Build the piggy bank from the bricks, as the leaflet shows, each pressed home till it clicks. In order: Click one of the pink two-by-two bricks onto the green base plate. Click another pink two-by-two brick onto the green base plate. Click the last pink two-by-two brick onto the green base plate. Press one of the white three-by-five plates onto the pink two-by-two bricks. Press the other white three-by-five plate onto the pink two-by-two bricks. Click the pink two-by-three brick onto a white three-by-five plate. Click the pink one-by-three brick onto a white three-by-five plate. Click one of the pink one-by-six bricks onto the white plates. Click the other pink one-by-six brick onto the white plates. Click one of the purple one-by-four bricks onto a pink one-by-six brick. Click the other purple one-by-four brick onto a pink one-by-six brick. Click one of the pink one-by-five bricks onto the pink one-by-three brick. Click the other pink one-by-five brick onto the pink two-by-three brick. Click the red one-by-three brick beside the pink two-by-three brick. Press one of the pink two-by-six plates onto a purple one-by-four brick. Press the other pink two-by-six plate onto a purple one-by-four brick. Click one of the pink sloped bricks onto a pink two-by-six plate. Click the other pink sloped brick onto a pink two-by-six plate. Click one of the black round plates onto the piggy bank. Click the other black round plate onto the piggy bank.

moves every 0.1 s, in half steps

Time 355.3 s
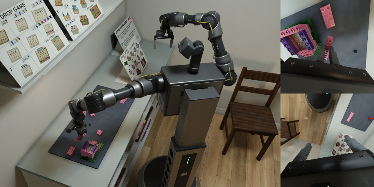C541 R553747667500600500403500477110e615671628 L421849534500600500438500578015e454738503

L528490491500538498500
L528490491500540500500
L528490491500540500500
L528490491500540500500
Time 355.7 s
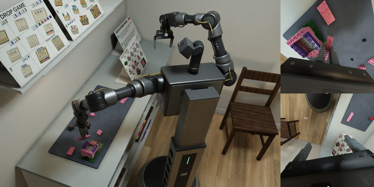C541 R553747667500600500403500477110e615671628 L426847532500600500462500593015e456734501

L528490491500540500500
L528490491500540500500e519486483
L528488491500538500500e519486485
L528488491500540500500
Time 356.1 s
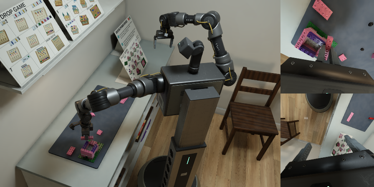C541 R553747667500600500403500477110e615671628 L432845530500600500490500600015e460730498

L528490491500540500500
L528490491500538498500
L526490491500536498500
L522492493502532500500
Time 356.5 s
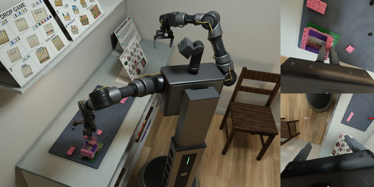C541 R553747667500600500403500477110e615671628 L438843528500600500518500598015e462726497

L518498495502526500500
L516506495500520500500
L510522496500514500500
L506536498500508500500
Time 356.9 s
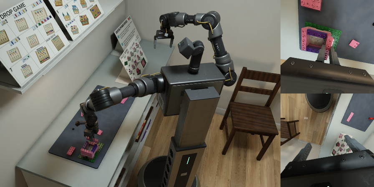C541 R553747667500600500403500477110e615671628 L441846527500600500531500595015e463726496

L502534500e490528500
L500524500
L500512500
L502504500
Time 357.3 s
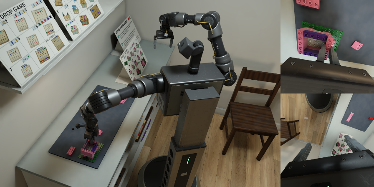C541 R553747667500600500403500477110e615671628 L441850527500600500531500595015e462731496

hold
hold
L500500500
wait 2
L498500498
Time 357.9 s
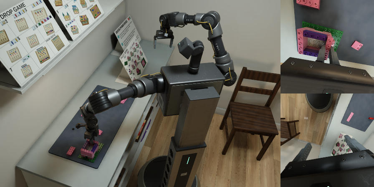C541 R553747667500600500403500477110e615671628 L441850527500600500531500595015e462731496

L498502498
L498502498
hold
L500502500
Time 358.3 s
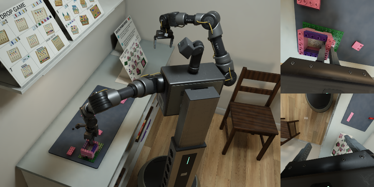C541 R553747667500600500403500477110e615671628 L440851526500600500531500595015e461731496

L500506500
L500510500
L500512500
L500516500
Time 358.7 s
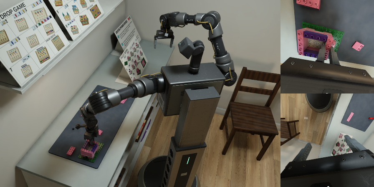C541 R554747667500600500403500477110e615671628 L440851526500600500531500595015e461731497

L500520500500500500500
L500518500
L500516500
hold
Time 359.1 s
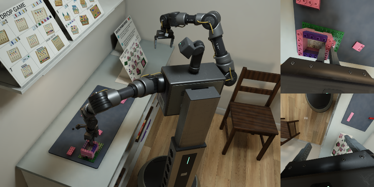C541 R554747667500600500403500477110e615671628 L440852526500600500531500595015e461732497

hold
L500508500
L500502500500500498510
L500502500500500500509
hold
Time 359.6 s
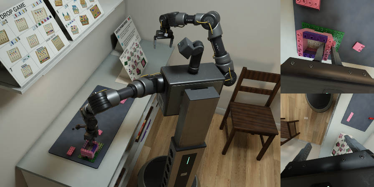C541 R553747667500600500403500477110e615671628 L440853526500600500531500595024e461732497

L502498500
L502494500
L502484500
L500474502
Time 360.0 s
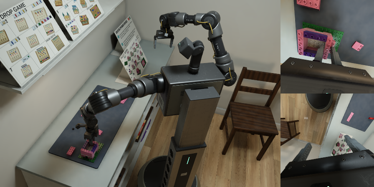C541 R553747667500600500403500477110e615671628 L440850527500600500531500595024e461731496

L500464508500496498500
L499462518500492498510
L497476536500486500500e494494508
L494494552500480500525e479512515
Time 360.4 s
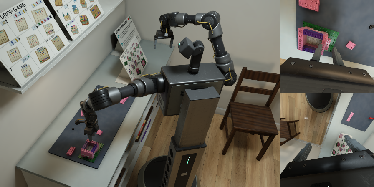C541 R553747667500600500403500477110e615671628 L440844532500600500524500597040e462727497

L492506570500474500500
L491510582500468500515
L489510596500464500500
L490510602500460500500
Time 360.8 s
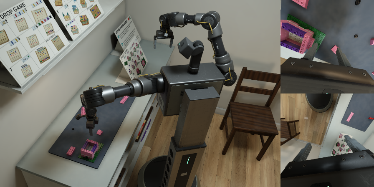C541 R553747667500600500403500477110e615671628 L438846549500600500501500600062e453732506

L490510604500460500500e448542564
L488510602500460500500e452546566
L488510602500460500500e453542574
L488510602500460500500e457540579
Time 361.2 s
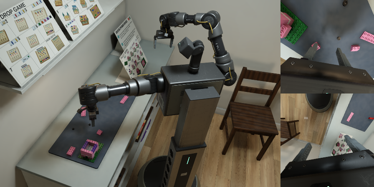C541 R553747667500600500403500477110e615671628 L435848571500600500472500596062e442741520

L488510602500460500500e463544579
L490508602500460500500
L490510600500460500500
L490510600500460500500
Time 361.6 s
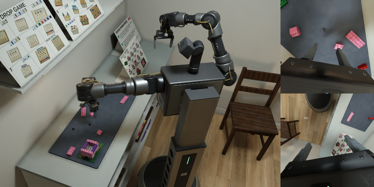C541 R553747667500600500403500477110e615671628 L433850592501600500445500584062e435749537

L488510602500460502500
L488510604500460502500
L488510604500460500500
L490508602500460500500
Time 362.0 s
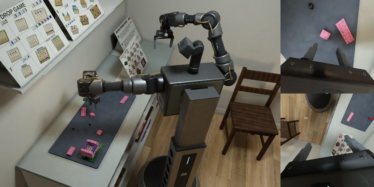C541 R553747667500600500403500477110e615671628 L430852613501600500423500564062e432757556

L490508602500460502500
L488510600500460502500
L488510602500460500500
L490510602500460500500e518516603
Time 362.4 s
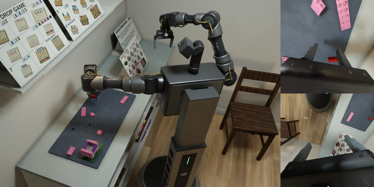C541 R553747667500600500403500477110e615671628 L428855635501600500408501539062e434764576

L491508594500462502500e523514597
L489506586500466502500e527514589
L494508568500474502500
L494510552502480502500
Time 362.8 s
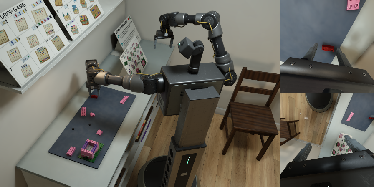C541 R553747667500600500403500477110e615671628 L426856651500600500402500517062e439766595

L495512534502486502500
L497514522500492500500
L500514510500496500500
L500510504
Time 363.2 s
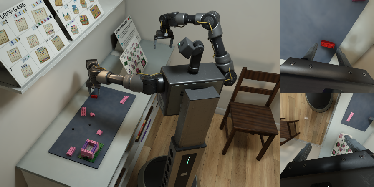C541 R553747667500600500403500477110e615671628 L426859655500600500401500511062e442769602

hold
L500500498
hold
hold
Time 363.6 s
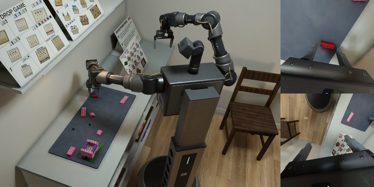C541 R553747667500600500403500477110e615671628 L426859655500600500401500512062e442769601

hold
L500512500
L502524498
L502526498
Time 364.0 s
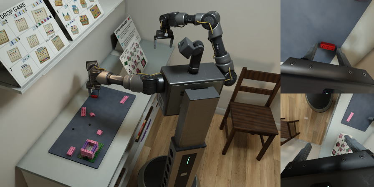C541 R553747667500600500403500477110e615671628 L426863655500600500401500512062e443770602

L500520500
L500512500
hold
hold
L500498500500500500460
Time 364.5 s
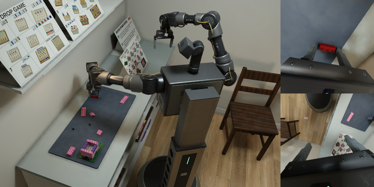C541 R553747667500600500403500477110e615671628 L426865655500600500401500512062e443772602

L500498500500500500460
L502498500500500500460
L502500500500500500460
L500500500500500500490
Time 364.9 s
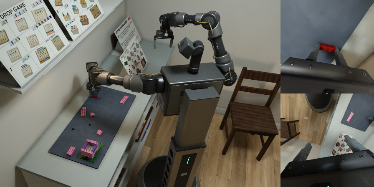C541 R553747667500600500403500477110e615671628 L426865655500600500401500512047e443772602

L500500500500500500490
L500496500500500500490
L500486500
L500472498
L502460488
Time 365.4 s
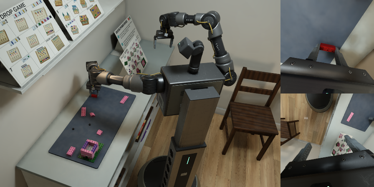C541 R553747667500600500403500477110e615671628 L426862655500600500401500512047e443770601

L505458476500502500500
L505468458
L508484440500504500500
L511492418
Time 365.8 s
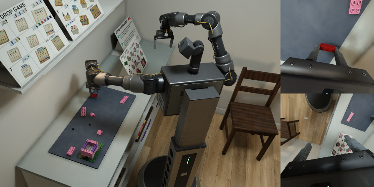C541 R553747667500600500403500477110e615671628 L427856647500600500401500513047e438767591

L513492404500504500500
L514492392500506498500
L516492384498506498500
L516490382498506498500
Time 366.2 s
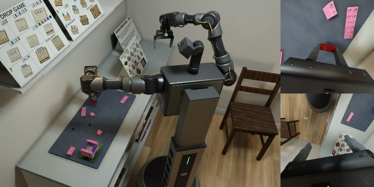C541 R553747667500600500403500477110e615671628 L430854625499600500401499517047e433763569

L516490382500506498500
L516492382500506498500
L518492383
L518492383500504500500
